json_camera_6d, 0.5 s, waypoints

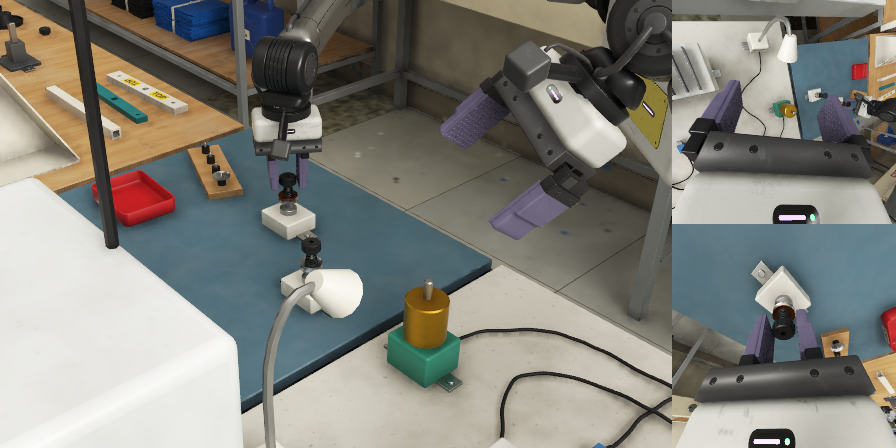R -71 -69 1270, -1 85 52, -99 7 -14, 30. L 126 -41 718, -69 60 41, -31 -76 58, 94. Base. Camera 1490, 1 -85 -52
{"right": {"position": [-0.071, -0.069, 1.270], "rotation": [0.160, 0.520, -0.839, -0.987, 0.073, -0.143], "gripper": 0.030}, "left": {"position": [0.126, -0.041, 0.718], "rotation": [-0.652, -0.270, -0.709, -0.313, -0.756, 0.575], "gripper": 0.094}, "base": [0.000, 0.000, 0.000]}

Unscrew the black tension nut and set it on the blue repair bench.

{"right": {"position": [-0.071, -0.069, 1.270], "rotation": [0.354, 0.494, -0.794, -0.935, 0.175, -0.308], "gripper": 0.021}, "left": {"position": [0.126, -0.041, 0.718], "rotation": [-0.652, -0.270, -0.709, -0.313, -0.756, 0.575], "gripper": 0.094}, "base": [0.000, 0.000, 0.000]}
